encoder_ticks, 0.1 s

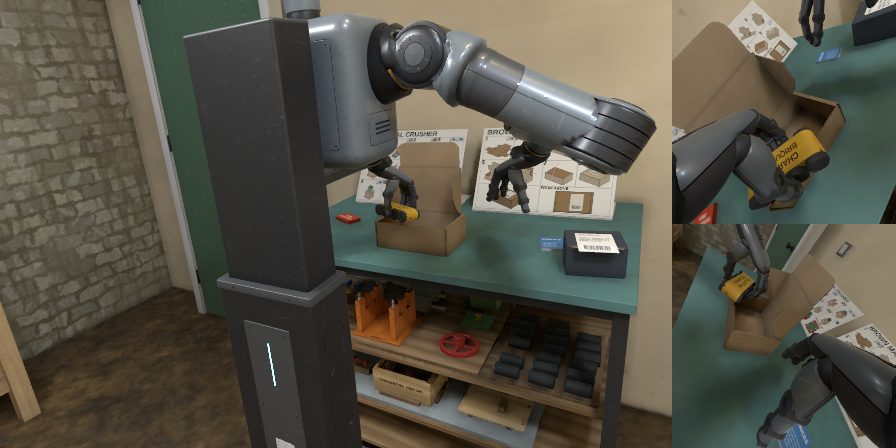R joints -6 64 -12 124 73 -53 -24, 466 -266 152, 4 3 -100, 61 79 5, 96, tips 16 -13 122, 29 105 124, 6 107 124, -18 107 121. L joints 6 21 -48 122 2 -81 30, 428 16 123, -7 5 -100, -90 43 9, 53, tips 16 -11 124, 27 -80 124, 6 -81 124, -16 -80 121. Torso joints 760. Base. Camera -665 -506 482, 79 53 -30, 53 -84 -10
1978,2775,1914,3457,2879,1448,1776,96,16,-13,122,29,105,124,6,107,124,-18,107,121,2112,2289,1497,3433,2074,1131,2388,53,16,-11,124,27,-80,124,6,-81,124,-16,-80,121,760,0,0,2048

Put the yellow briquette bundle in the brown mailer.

1977,2774,1914,3457,2879,1448,1776,96,17,-13,122,29,106,123,6,106,124,-18,107,121,2126,2199,1467,3336,1916,1119,2558,38,18,-28,122,26,-71,123,6,-76,123,-15,-78,121,760,0,0,2048
